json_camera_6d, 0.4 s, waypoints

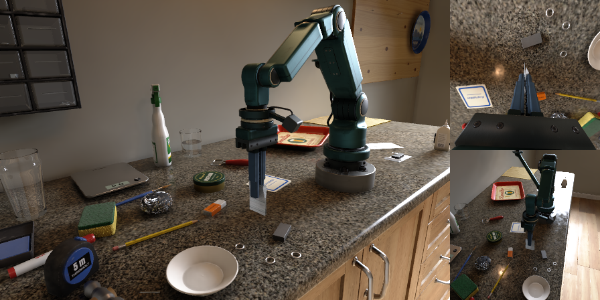R 67 85 594, 3 96 27, -78 20 -59, 2. Camera 315, -4 -96 -28
{"arm": {"position": [0.067, 0.085, 0.594], "rotation": [0.624, 0.193, -0.757, -0.781, 0.195, -0.594], "gripper": 0.002}}

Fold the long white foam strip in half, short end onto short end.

{"arm": {"position": [0.041, 0.095, 0.572], "rotation": [0.763, 0.110, -0.637, -0.645, 0.068, -0.761], "gripper": 0.000}}
